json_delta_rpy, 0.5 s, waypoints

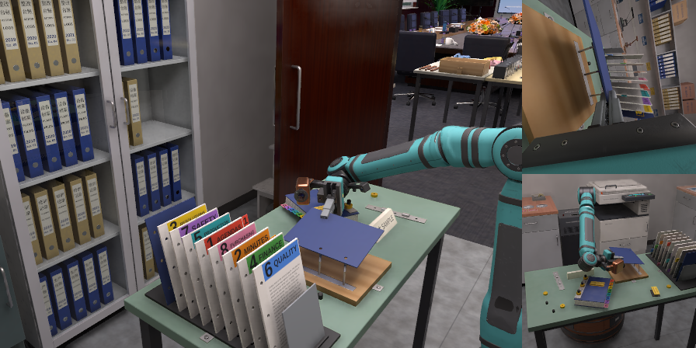R 508 186 118, -48 85 -21, -5 22 97, 3. Base. Camera -248 1011 695, 72 -58 -38, -62 -78 0

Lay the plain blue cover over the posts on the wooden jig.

{"arm": {"position": {"x": -0.3, "y": 2.8, "z": -18.0}, "rotation": {"roll": -2.2, "pitch": -0.5, "yaw": 0.5}, "grip": 0.00}, "base": {"forward": 0.0, "left": 0.3, "turn_left": 0.0}}
